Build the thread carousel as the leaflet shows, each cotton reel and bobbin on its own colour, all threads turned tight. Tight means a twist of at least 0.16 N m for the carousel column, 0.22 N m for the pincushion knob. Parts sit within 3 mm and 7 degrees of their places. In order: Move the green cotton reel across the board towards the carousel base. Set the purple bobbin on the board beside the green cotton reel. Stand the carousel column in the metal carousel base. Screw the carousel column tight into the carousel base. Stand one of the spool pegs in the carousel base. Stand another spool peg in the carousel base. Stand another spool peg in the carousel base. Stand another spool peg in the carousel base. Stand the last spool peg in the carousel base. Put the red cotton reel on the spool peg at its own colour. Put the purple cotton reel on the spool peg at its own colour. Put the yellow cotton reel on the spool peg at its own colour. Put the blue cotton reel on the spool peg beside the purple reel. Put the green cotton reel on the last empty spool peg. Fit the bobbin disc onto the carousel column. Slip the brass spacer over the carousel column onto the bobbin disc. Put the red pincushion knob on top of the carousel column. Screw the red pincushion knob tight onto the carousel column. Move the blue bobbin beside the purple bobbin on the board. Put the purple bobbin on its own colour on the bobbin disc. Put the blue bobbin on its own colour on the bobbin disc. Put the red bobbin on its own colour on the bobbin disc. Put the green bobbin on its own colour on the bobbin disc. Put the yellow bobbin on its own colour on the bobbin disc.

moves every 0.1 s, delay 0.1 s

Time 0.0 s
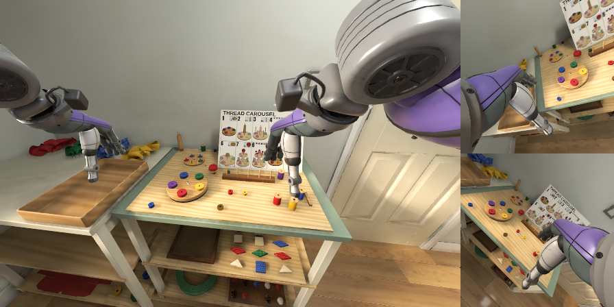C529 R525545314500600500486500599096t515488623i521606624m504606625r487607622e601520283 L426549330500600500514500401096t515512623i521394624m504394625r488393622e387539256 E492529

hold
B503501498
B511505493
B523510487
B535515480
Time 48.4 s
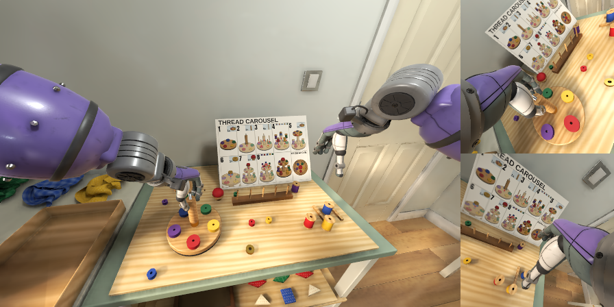C529 R570558345500600500503500600096t515488623i521606624m504606625r487607622e616532266 L472582330500600499478499402026t516474625i524433625m506432626r490459563e416495269 E492529

R500500500 L500499501500445500500r500500502e508537528
L500500500500441500500
L500501500499442501500
L501501500499441501500
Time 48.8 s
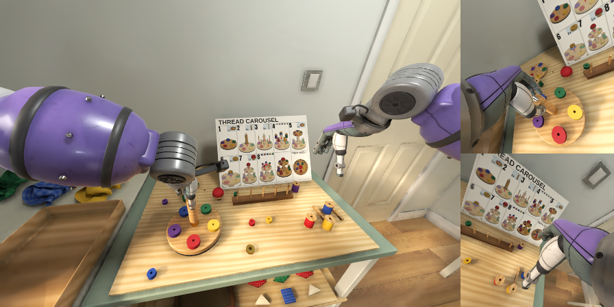C529 R570557345500600500503500600096t515488623i521606624m504606625r487607622e616532266 L472582330501600500555499416027t515475625i524433625m506432626r490459565e425505279 E492529

L501501500499441501500
L500501500499441501500t500498499
L500501499499441501500
L500501499499441500500e531519512
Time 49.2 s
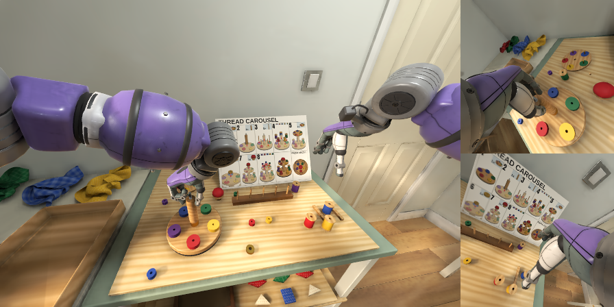C529 R570557345500600500503500600096t515488623i521606624m504606625r487607622e616532266 L472582331500600500597499476027t515475625i524433625m506432626r490459565e437509285 E492529

L500501499500442500500t500497500e528514508
L500500499500449501500e523511505
L500501499499462501500e527495499
L500500500500472500500e530484496
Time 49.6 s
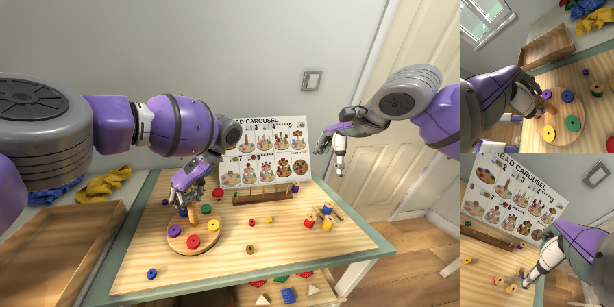C529 R570558345500600500503500600096t515488623i521606624m504606625r487607622e616532266 L472582330500600499580501560026t515474624i524433625m506432626r490459565e452515289 E492529

L500498502501485500500e522487496
hold
L499500500500500500500
L499500500500500500500
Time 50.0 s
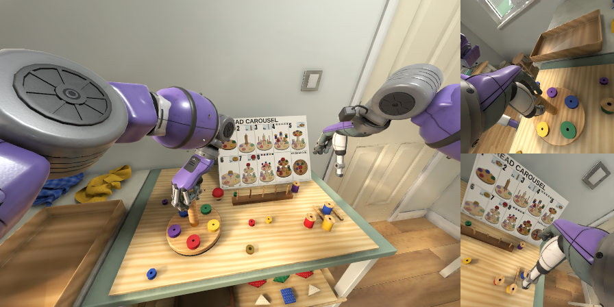C529 R570558345500600500503500600096t515488623i521606624m504606625r487607622e616532266 L472582330500600499567500574025t515473624i524433625m506432626r490459565e457512288 E492529

Li500503500m501504499
Lt501500500i500504500m501506499
Li500504500
Li500505500m499500500
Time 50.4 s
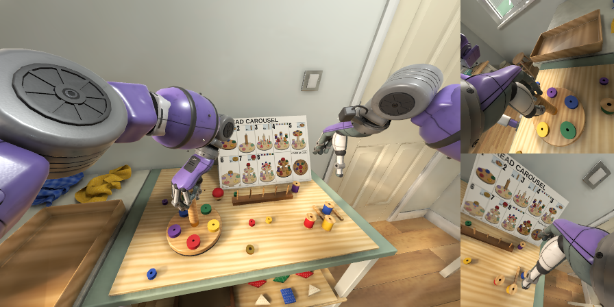C529 R570558345500600500503500600096t515488623i521606624m504606625r487607622e616532266 L472582330500600499567500575023t515474624i524437625m507436625r490459565e457512288 E492529

L500500500t500499500i500505500m500499500
Li499500500m500501500
Lt501490498i499503499m500506499r500500499
Lt501484496i498506498m499508497r500500497
L501500500500504500500t501484496i499507498
L500500500500518500500t501484496i499508498m500509497r500500497e491497499
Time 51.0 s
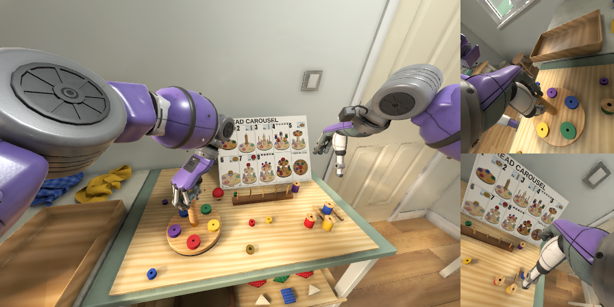C529 R570558345500600500503500600096t515488623i521606624m504606625r487607622e616532266 L471582330500600499567500574020t515472624i524439625m506436625r490459563e457512288 E492529

L500500499500534500500i499508497r500500497e480496499
L500500500500546499500t501483495i498509497m500509497
L501500500500553499500t501480494i498509497r500499497e476484493
L501501499500557500500t501478493i498510497m499510496e468489493
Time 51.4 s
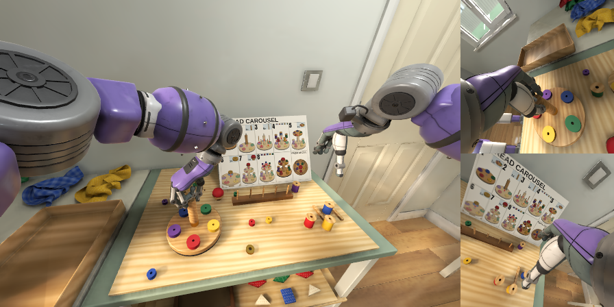C529 R570557345500600500503500600096t515488623i521606624m504606625r487607622e616532265 L472582330500600499595500530019t516472625i524439625m506437625r490459560e448507286 E492529

L500501499500558500500t500478493r500499497e458497493
L500500499500557500500i498511496e453504492
L500500499500557500500r500499498
L500500499500558499500
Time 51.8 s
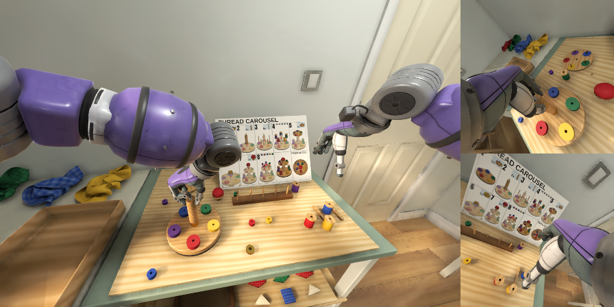C529 R570558345500600500503500600096t515488623i521606624m504606625r487607622e616532265 L472582330500600500586500449019t517472624i523439625m505437625r490458557e430507282 E492529

L499500499500557499500e451501479
L499501499500558499500e451502475
L499501499500556500500
L499500498500554500500t498479493
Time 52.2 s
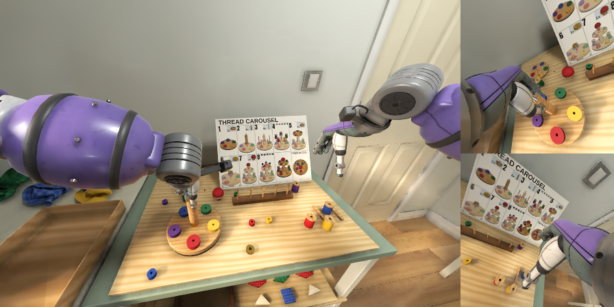C529 R570558345500600500503500600096t515488623i521606624m504606625r487607622e616532266 L472582330500600500520500402018t516471624i523439625m505437625r490457556e411508273 E492529

L498501499499550499500e468510479
L498501499499545499500
L498501499500540499500
L498501500500538499500
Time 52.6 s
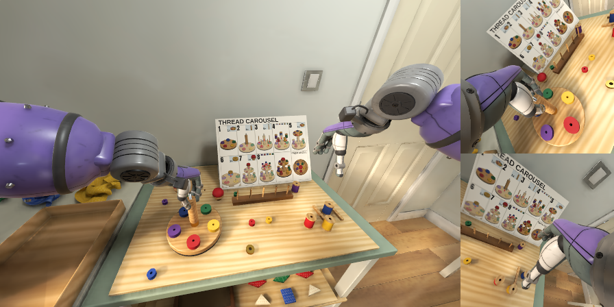C529 R570558345500600500503500600096t515488623i521606624m504606625r487607622e616532265 L472582330499600500452499412018t515471624i523439625m505437626r490457556e401512267 E492529

L498500501499538499500e488531500
L498500501499538500500e491546506
L497500501499539499500
L497501501499544499500
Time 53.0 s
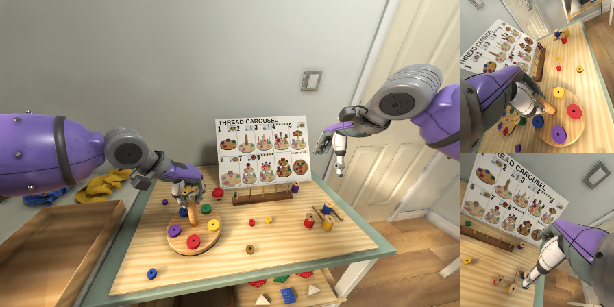C529 R570558345500600500503500600096t515488623i521606624m504606625r487607622e616532266 L472583330499600500413499451019t515471624i523439625m505437626r490457556e398527269 E492529

L498501501499551499500
L498501501499555500500
L498501502499556500500e543509530
L499501502499557500500t499480493m501512495
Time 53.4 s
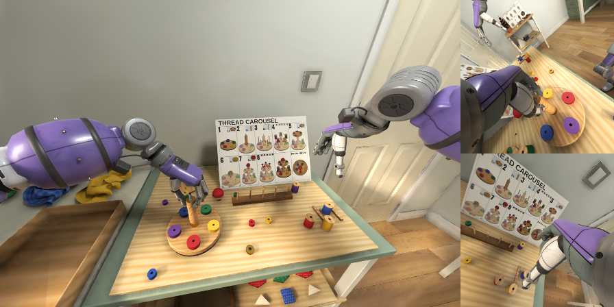C529 R570558345500600500503500600096t515488623i521606624m504606625r487607622e616532266 L472583330500600500401500513018t515471624i523438625m505436626r490457556e406535277 E492529

L499500502499557500500
L499501501499558500500e560497524
L500501501500558501500
L501500501500552501500e552483512
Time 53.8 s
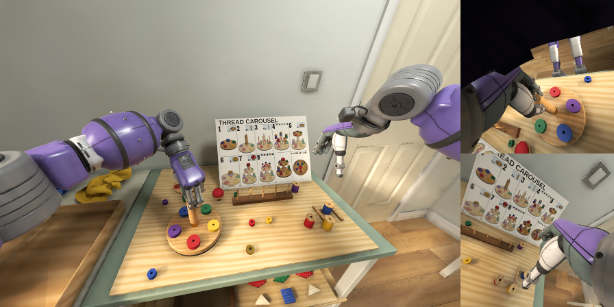C529 R570558345500600500503500600096t515488623i521606624m504606625r487607622e616532266 L471582330501600500452500588019t514471624i524439625m507436626r490457556e434534290 E492529

L501500501499542501500e542476506
L500500501500528501500e526479502
hold
L500500500500503500500
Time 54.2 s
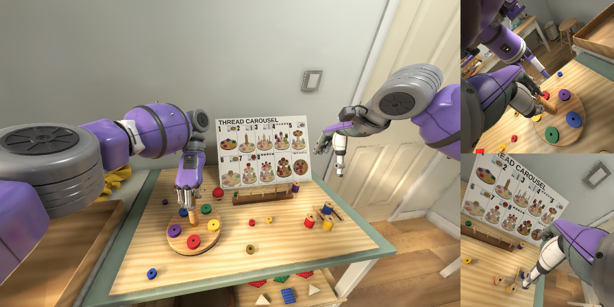C529 R570557345500600500503500600096t515488623i521606624m504606625r487607622e616532266 L471582330500600500503500600019t514471624i524439625m507436626r490457556e445526291 E492529

hold
Lt501480494i499510497m499511495
Lt500490498i499505499m499506498
L501500500500499501500t501500500i499500500m500500501
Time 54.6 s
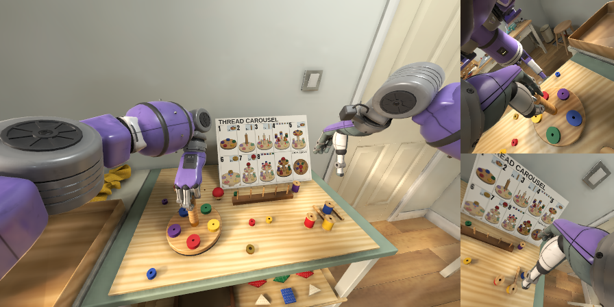C529 R570557345500600500503500600096t515488623i521606624m504606625r487607622e616532266 L471582330501600500503500600019t514472624i524439625m507436626r490457556e445526291 E492529

L501500500500498500500t500501500i499499500m500499500
L501500500500496500500t500501500i500498500m501498500
L500500500500487500500t500501499i500498499m500498499
L500500500500476500500t500502500m500498500
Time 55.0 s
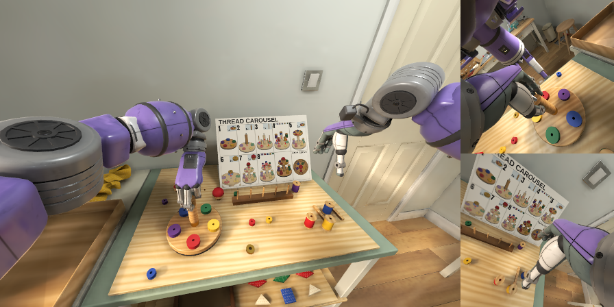C529 R570557345500600500503500600096t515488623i521606624m504606625r487607622e616532266 L472582330500600500494500600024t514474624i524436625m507434626r490457556e444527291 E492529

L500501500500463500500i500499500
L500501500500452500500t500501500i500499500m500499500e458495490
L499500500500444500500t500499500
L499499500500442499500
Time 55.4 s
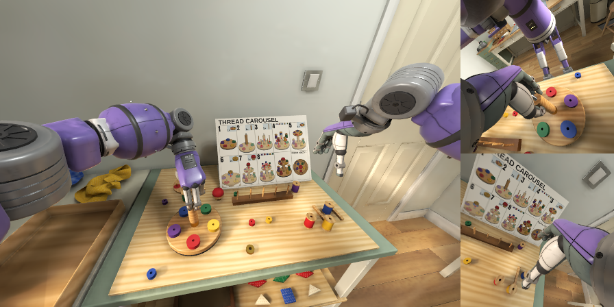C529 R570558345500600500503500600096t515488623i521606624m504606625r487607622e616532265 L472583330499600500435499576027t514475624i524434625m507432626r490457556e428526287 E492529

L500500499500441499500
L500499500500441499500
L500499500501442499500e458482469
L500499500501442499500
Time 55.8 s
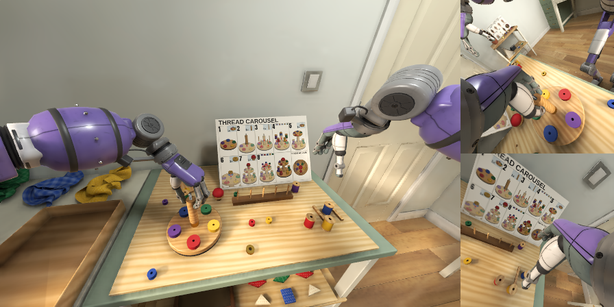C529 R570558345500600500503500600096t515488623i521606624m504606625r487607622e616532265 L472583330499600499400499501026t514474624i524434625m507432626r490457556e407521275 E492529

L500499499501447499500e485461474
L501499500501453499500
L501500500501458500500e526439488
L500499500500466500500r500500501
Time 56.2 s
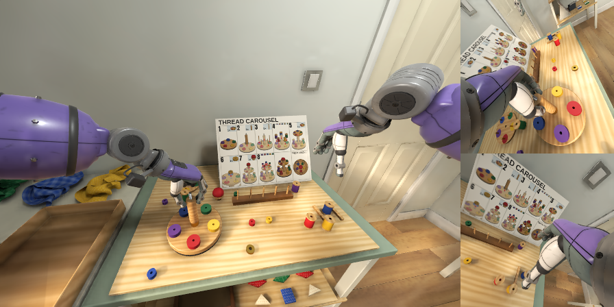C529 R570557345500600500503500600096t515488623i521606624m504606625r487607622e616532266 L472582330500600499418499442026t514474624i524434625m507432626r490457556e405508268 E492529

L498499500500474500500i500499500r500501504e534458495
L499500499500479500500r500501505e520478497
L500500499500480500500t501499500r500502506e512489499
L500500500500480500500e507495500
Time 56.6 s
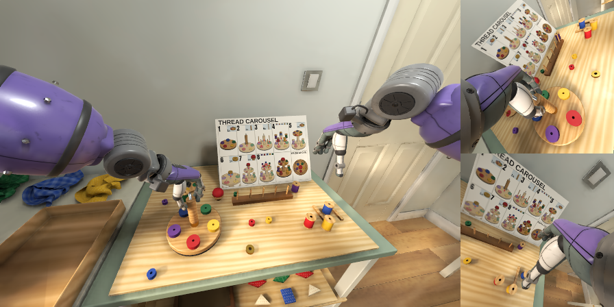C529 R570558345500600500503500600096t515488623i521606624m504606625r487607622e616532266 L472582330500600499448499414027t514474624i524433625m507432626r490459561e418490266 E492529

L500500501500479500500e499503502
L500500501500467500500e491517508
L500500502500452500500e493528517
L500499502501444500500e504532525
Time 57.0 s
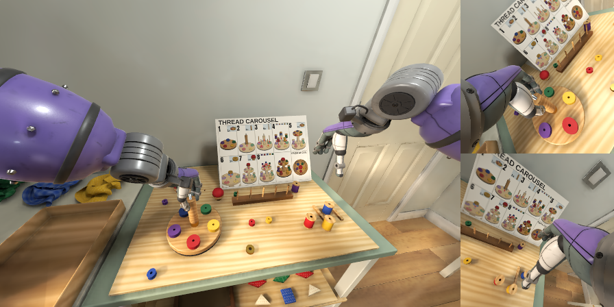C529 R570557345500600500503500600096t515488623i521606624m504606625r487607622e616532266 L472582330500600499494499400026t515474624i524433625m507432626r490460563e416495269 E492529

L501499501501442501500r500500501e515536531
L501500500500441501500e527532532
L500502500499441500500
L500501500499441500500
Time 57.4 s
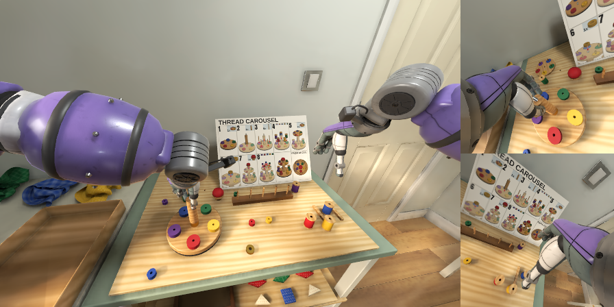C529 R570558345500600500503500600096t515488623i521606624m504606625r487607622e616532266 L472582331501600500571499429027t515475625i524433625m507432626r490460564e426508281 E492529

L500501499499443501500e543511518
L500501499499442501500e543508514
L500501499499443501500
L501500499499443500500t500498500
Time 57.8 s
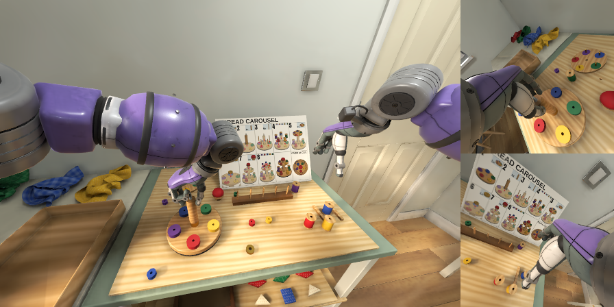C529 R570558345500600500503500600096t515488623i521606624m504606625r487607622e616532266 L471582330500600500600500494027t515475625i524433625m507432626r490460564e438510286 E492529

L500501499499443500500e527516508
L500501499499452500500t500498499e527501502
L500500499500462501500e532487497
L500499501501477500500e528485496
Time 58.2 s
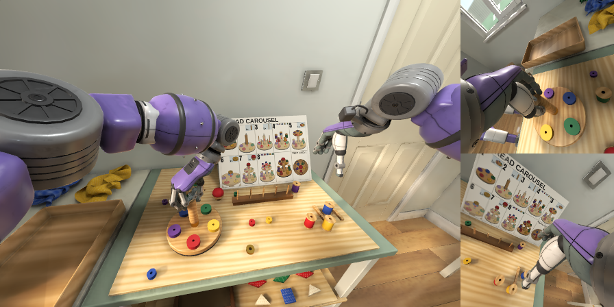C529 R570557345500600500503500600096t515488623i521606624m504606625r487607622e616532265 L472582330500600499573501568027t514475624i524433625m507432626r490460564e453514288 E492529

L500498502501490500500t501497500
Lt501498500
Lt501500500
Lm499502499r500500502
L500500499500500500500t500501500i500504500m499506499
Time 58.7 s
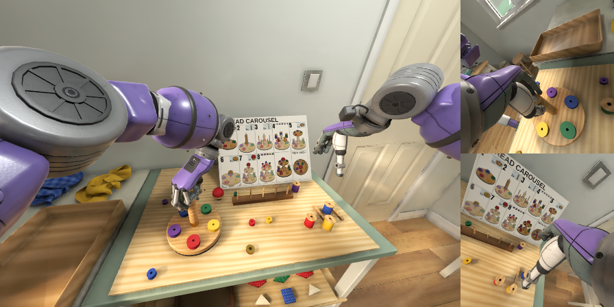C529 R570557345500600500503500600096t515488623i521606624m504606625r487607622e616532266 L472582330500600500567500574026t515474624i524433625m507433625r490460565e457512288 E492529

hold
L500500500i500504500m500504500
Li500504500m500499500
Li500504500
Lt500495499i499501499m500503499
Lt501488497i499504498m500507498r500500497
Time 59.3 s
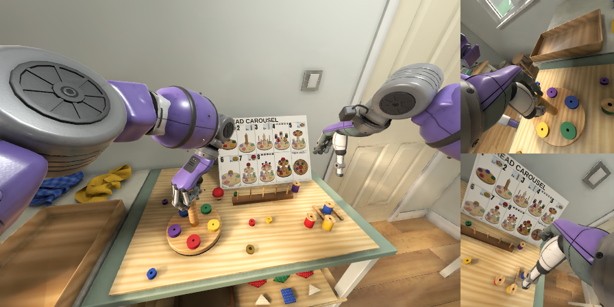C529 R570557345500600500503500600096t515488623i521606624m504606625r487607622e616532266 L472582330500600500567500575022t515473624i524438625m506436625r490460566e457511288 E492529

Lt501488497i499505498
L500500500500512500500t501487497i499507498m500507497r500500497e495499501
L500500500500528500500r500500497e484498500
L500500500500542500500t500487497m500508497e479493498
L500500501500552500500t500484496i499508498r500500497
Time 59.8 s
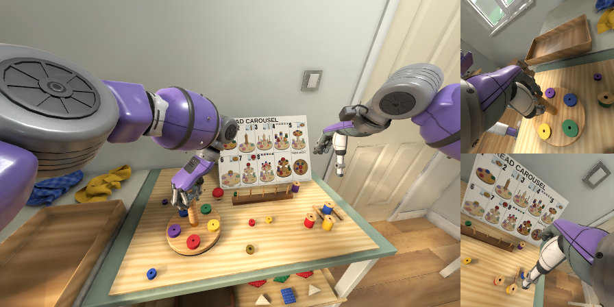C529 R570557345500600500503500600096t515488623i521606624m504606625r487607622e616532266 L472582330500600500584500555020t516472624i524438625m506437625r490460562e452510287 E492529

L500500500500556500500t501482495m499509497r500499497e471485492
L500500500500558499500t501481494i498509497m499510496e460494493
L500501500500557499500i498509497r500499497e453503493
L500501499500558500500
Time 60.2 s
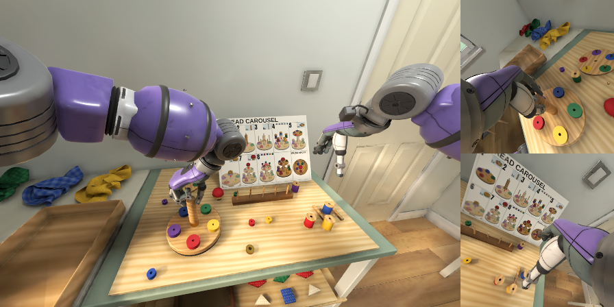C529 R570557345500600500503500600096t515488623i521606624m504606625r487607622e616532265 L472582330500600499597500476019t516472624i523438625m506437625r490459558e437507284 E492529

L500500499500558500500r500499498
L500500499500557500500
L499501499500557499500
L499501499500556499500e452507475
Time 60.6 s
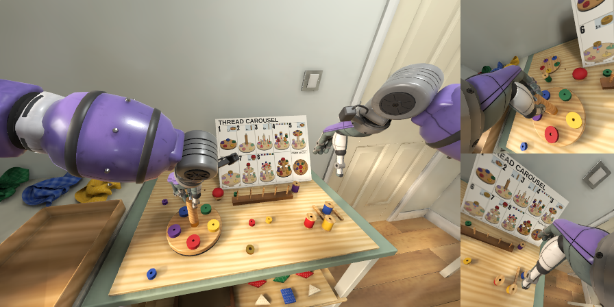C529 R570557345500600500503500600096t515488623i521606624m504606625r487607622e616532265 L472582330500600500547500412019t516472624i524438625m506437625r490458556e417507277 E492529

L499501499500554499500
L499501499499550500500t499482494r500499500e468508479
L499501499499547500500
L498501499499542499500
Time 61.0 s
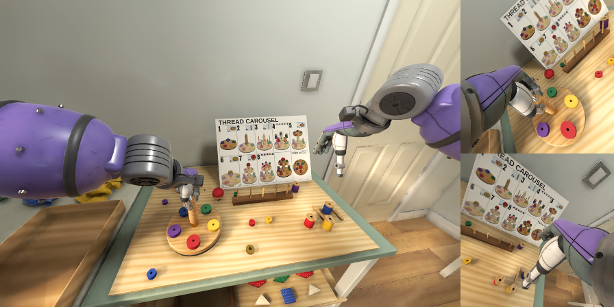C529 R570557345500600500503500600096t515488623i521606624m504606625r487607622e616532265 L472582330499600500472499404019t516471624i524438625m506437625r490457556e403511268 E492529

L498501500499538499500
L498501500499536499500
L498500500499536499500e490538503
Re500500500 L498500501499538499500e494549508
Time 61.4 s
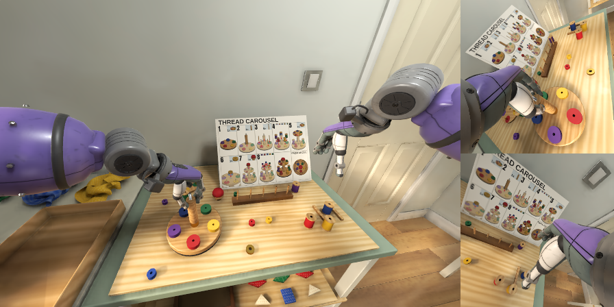C529 R570557345500600500503500600096t515488623i521606624m504606625r487607622e616532266 L472582330499600500425499434019t515471624i524438625m506437625r490457556e399520267 E492529

L498500501499542499500e503550512
L498501500499549500500
L498501501499554500500
L499501501499558500500
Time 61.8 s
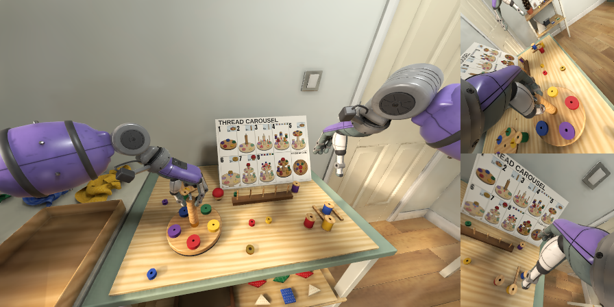C529 R570558345500600500503500600096t515488623i521606624m504606625r487607622e616532265 L472583330500600500400500493019t516471624i524438625m506437625r490457556e405536275 E492529

L499501501499557500500t499483495e549504532
L499501501499558500500e555495529
L499500501500558501500
L500500501500556501500
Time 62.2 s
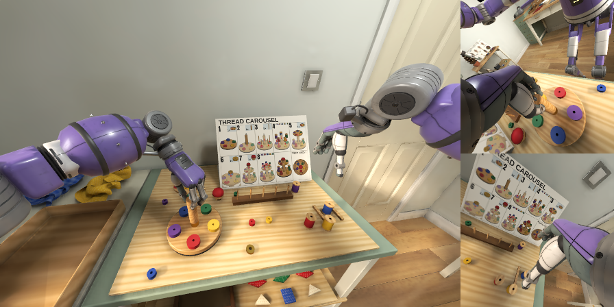C529 R570557345500600500503500600096t515488623i521606624m504606625r487607622e616531265 L472582330501600500428501570019t515471624i524438625m506437625r490457556e426536287 E492529

L500501501500552501500e553488515
L500501500500546502500e543477508
L500500501500536502500e534475503
L500500501500520501500
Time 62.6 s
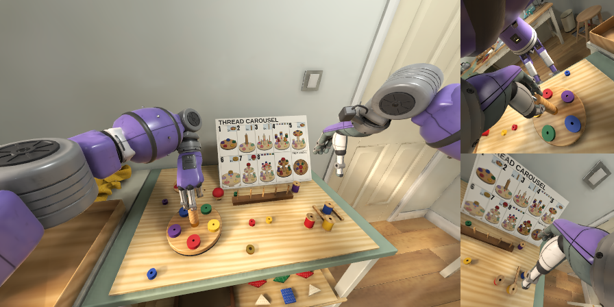C529 R570557345500600500503500600096t515488623i521606624m504606625r487607622e616531265 L472583330501600500491500600019t515472624i524438625m506437625r490457556e443529291 E492529

L500500501500508501500
hold
Lt498485496i499507498m500509497
L500500500t498491498i500504499m500506498
